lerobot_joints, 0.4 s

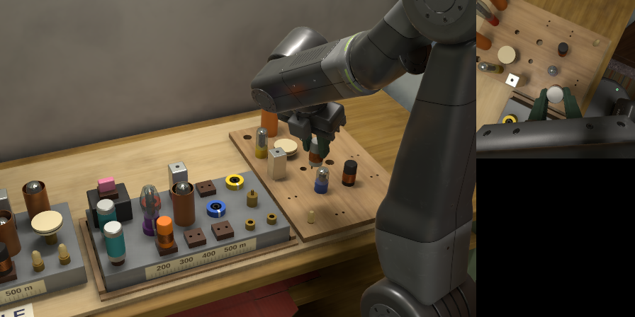R joints -7 12 111 -25 54 88, 428 -90 962, 14 -32 -94, -92 -39 0, 24. Torso joints 375. Base. Camera -268 468 1575, 70 -40 -59, -49 -87 1
{"j1.pos": -7.0, "j2.pos": 12.3, "j3.pos": 110.7, "j4.pos": -24.8, "j5.pos": 53.8, "j6.pos": 88.3, "grip.pos": 22, "t1.pos": 374.9, "forward.pos": 0.0, "left.pos": 0.0, "turn_left.pos": 0.0}

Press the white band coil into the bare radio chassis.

{"j1.pos": -23.9, "j2.pos": 13.2, "j3.pos": 110.1, "j4.pos": -23.7, "j5.pos": 59.2, "j6.pos": 103.7, "grip.pos": 0, "t1.pos": 374.9, "forward.pos": 0.0, "left.pos": 0.0, "turn_left.pos": 0.0}
